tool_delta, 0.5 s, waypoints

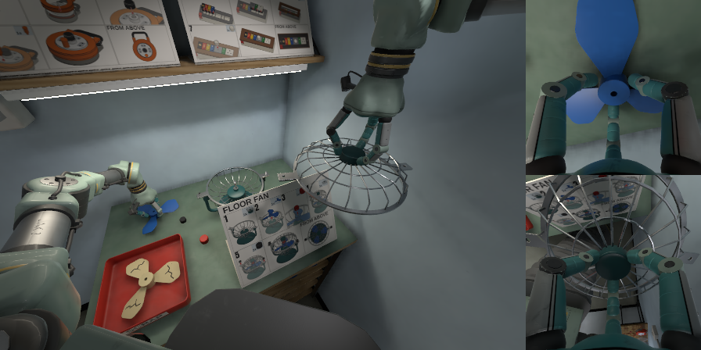R 197 212 321, 1 100 0, 96 -1 -28, 41, tips 0 -29 146, 24 14 145, -25 14 145. L -498 653 495, 0 100 0, -83 0 -57, 48, tips 0 31 147, 28 -16 147, -28 -16 147. Base. Head 13 41. Camera 1541, 0 66 75, 100 0 0

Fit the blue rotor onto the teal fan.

R499500499500500501485t499528486i468482481m534480477 L500500501501500499474t500474489i470517484m531518485 B500500499 E499500
